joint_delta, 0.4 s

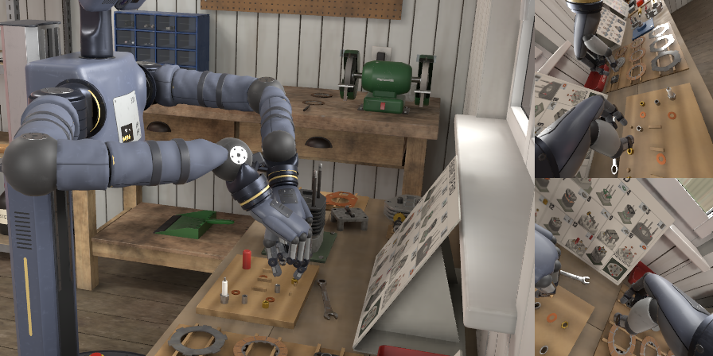R joints 89 71 -92 109 62 -61 48, 559 -347 114, 0 0 -100, 100 -5 0, 10, tips 15 29 125, 15 65 126, 7 43 74, -10 40 66, -21 39 59. L joints 89 -1 -100 76 81 -44 18, 520 -195 74, 0 -1 -100, -43 90 -1, 10, tips 15 -29 124, 15 -64 125, 6 -44 75, -10 -40 66, -21 -39 59. Torso joints 580. Base. Camera 720 -1410 608, -18 94 -29, 98 20 4

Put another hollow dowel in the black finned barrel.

R498501499501498503501500t500500500i500500500m500500500r500500500l500500500 L436470536460425470512501t500501500i500499500m500500500r500500500l500500500 T502 B500500500
